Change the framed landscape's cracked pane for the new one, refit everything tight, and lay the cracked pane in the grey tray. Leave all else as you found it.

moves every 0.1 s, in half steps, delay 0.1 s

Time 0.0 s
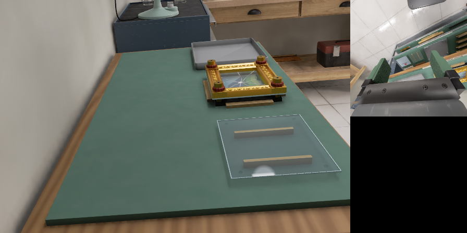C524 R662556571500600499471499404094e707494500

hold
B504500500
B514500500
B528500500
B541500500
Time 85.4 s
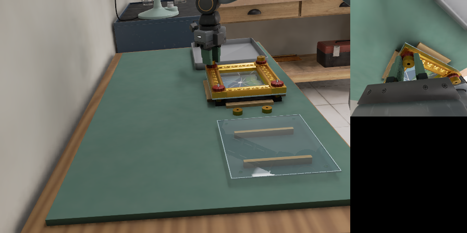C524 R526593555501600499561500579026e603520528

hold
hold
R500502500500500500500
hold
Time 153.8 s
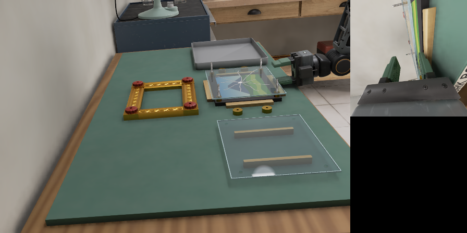C524 R569597528401511500511599499045e647511517

R482498500
R487498501
R494500500
hold
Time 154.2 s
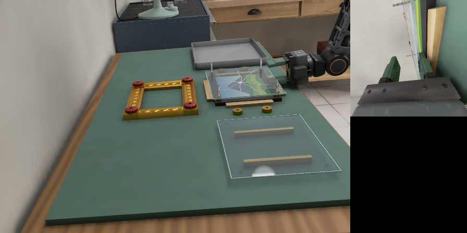C524 R567596528401511500511599499045e646512517

hold
R500500500500500500460
R500500500500500500460
R500500500500500500460
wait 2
R500498500500500500463
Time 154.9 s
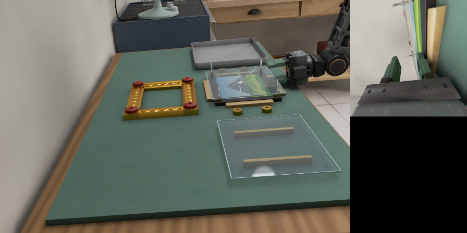C524 R567596528401511500511599499032e646512517

hold
hold
hold
hold
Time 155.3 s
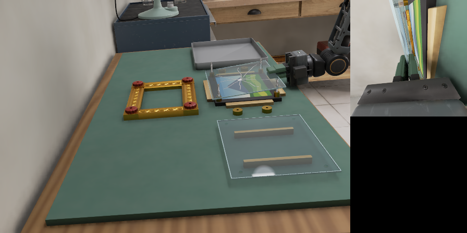C524 R567596528401511500511599499003e646511517

hold
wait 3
R499498501501500501500
R500496500501500504500
R500494500500500508500
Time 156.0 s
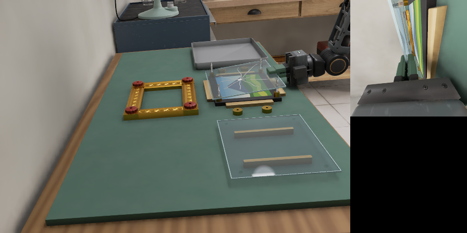C524 R567596528401511500511599500002e646511517

R501494501499502511500
R503490500501502513500
R503488500501500513500
R500482500
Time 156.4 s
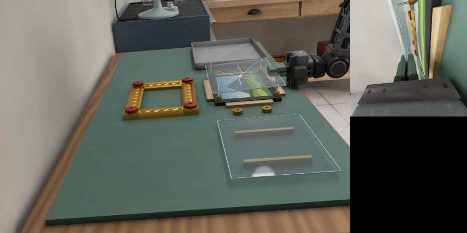C524 R567594528400502500502600500002e644513517

R500476500500500506500
R501472499
R501474499
R500480500
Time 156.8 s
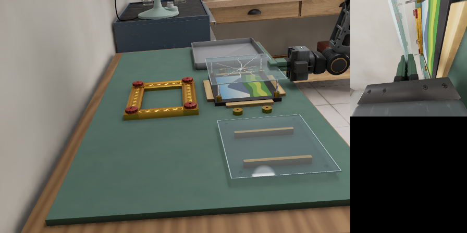C524 R567589528400501500501600499002e648510516

R500486500500500503500
hold
R500496500
hold
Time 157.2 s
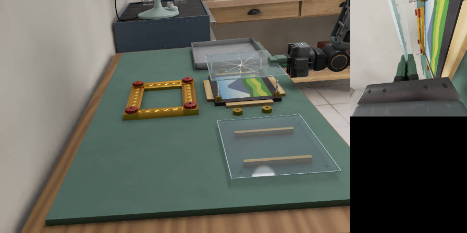C524 R567587528400500500500600499002e649509516

hold
hold
R499498517
R498498537
R498498564
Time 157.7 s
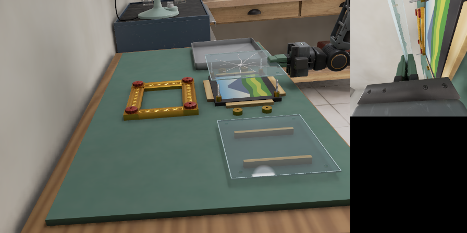C524 R567587531400500500500600499002e649509518

R496498586
R496498597
R495496603
R495496606
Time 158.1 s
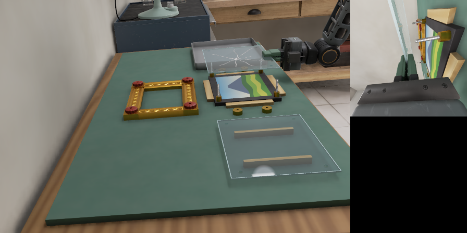C524 R566587550400500500500600499002e650513528

R495496606
R495498606
R495498606
R495496603
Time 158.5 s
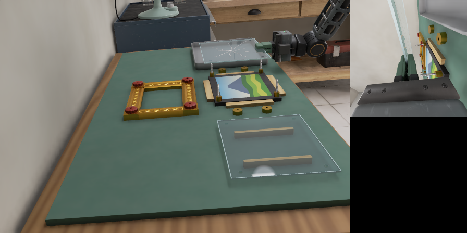C524 R564587573400500500500600499002e651519539

R495496606500500500500
R497496605
R497496605
R495496603
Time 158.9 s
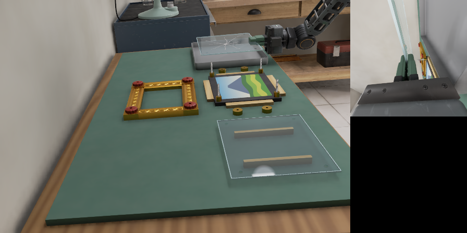C524 R563586599400500499500600499002e652528550

R494498599500502500500
R494502580500502494500
R494504559500502492500
R492508536501502486500
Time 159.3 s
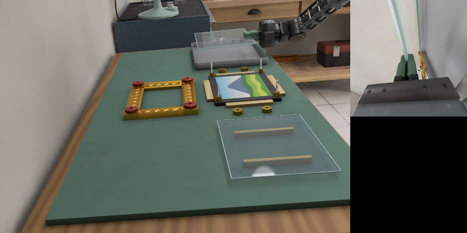C524 R562587616400504500504600499002e653539558

R493512519500500482500
R494512511500500479500
R495514510500500479500
R495510507501500483500
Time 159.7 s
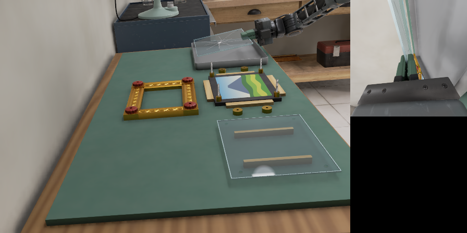C524 R561589621402520500520598499002e652541558

R498508504499500487500
R500504503499500490500
R500502500500500494500
hold
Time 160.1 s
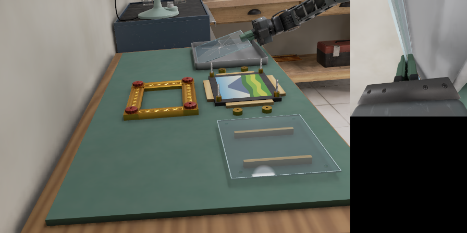C524 R560591622405530500530595499002e652541558

R500502500500500497540
R500500500500500497540
R500500500500500500540
R500500500500500503540
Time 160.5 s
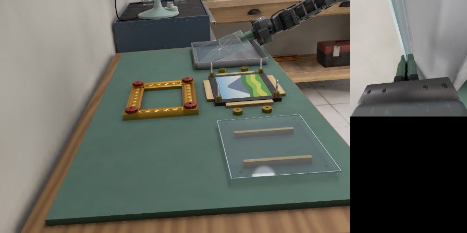C524 R560592622405532500532595499008e652541558

R500500500499500501540
R500500500500500500540
R500498500500500500536
hold
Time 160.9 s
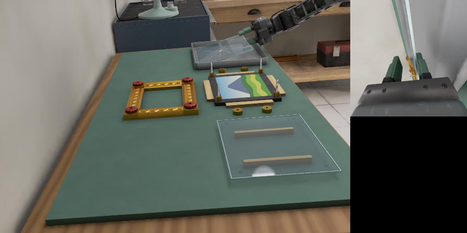C524 R560592622405531500531595499044e652541558

hold
hold
hold
hold
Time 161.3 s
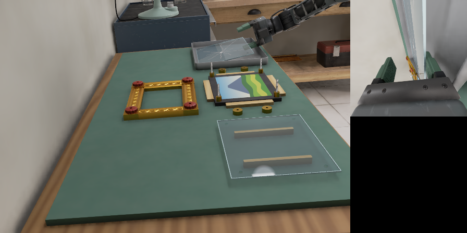C524 R560592622405531500531595499066e652541558

R500502500500500494500
R500506500501500489500
R499510499501498480500
R499514499500500473500
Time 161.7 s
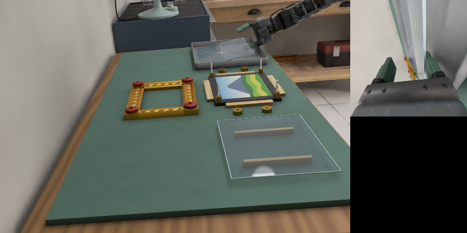C524 R560593622408539499539592500066e651541558

R500516500499500469500
R500514500499500469500
R500516500502500469500
R500514500502500469500
